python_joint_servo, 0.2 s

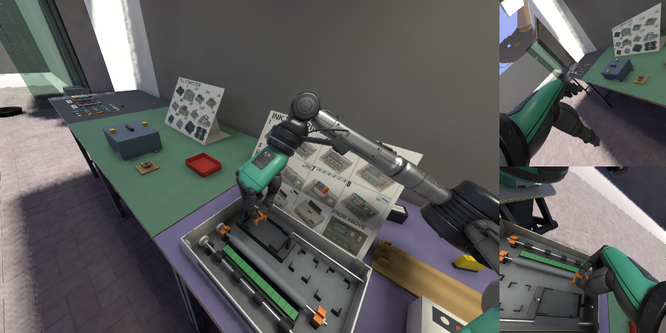R joints 76 57 -51 112 114 -92 -48, 405 -152 151, -4 -5 -100, -26 97 -4, 0, tips 17 37 124, 16 58 125, 7 45 63, -10 43 56, -22 42 51. L joints 77 70 -19 105 68 -88 20, 532 394 374, 34 1 -94, -94 -1 -34, 96, tips 15 12 123, 21 -106 124, 4 -106 125, -13 -107 122, -28 -104 102. Torso joints 198. Base. Camera 169 -31 440, 78 -30 -55, -32 -94 6
right.servo_j([1.322, 0.991, -0.883, 1.956, 1.982, -1.604, -0.841])
right.gripper.move(0.000)
right.move_thumb(0.017, 0.037, 0.124)
right.move_index(0.016, 0.058, 0.125)
right.move_middle(0.007, 0.045, 0.063)
right.move_ring(-0.010, 0.043, 0.056)
right.move_little(-0.022, 0.042, 0.051)
left.servo_j([1.352, 1.225, -0.331, 1.824, 1.191, -1.531, 0.353])
left.gripper.move(0.096)
left.move_thumb(0.015, 0.012, 0.123)
left.move_index(0.021, -0.106, 0.124)
left.move_middle(0.004, -0.106, 0.125)
left.move_ring(-0.013, -0.107, 0.122)
left.move_little(-0.028, -0.104, 0.102)
torso.move(0.198)
base.move(0.000, 0.000, 0.000)

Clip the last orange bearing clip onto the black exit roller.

right.servo_j([1.368, 0.778, -0.945, 1.845, 1.916, -1.641, -0.865])
right.move_thumb(0.016, 0.047, 0.120)
right.move_index(0.018, 0.047, 0.121)
right.move_little(-0.021, 0.042, 0.051)
left.servo_j([1.351, 1.226, -0.330, 1.825, 1.193, -1.531, 0.354])
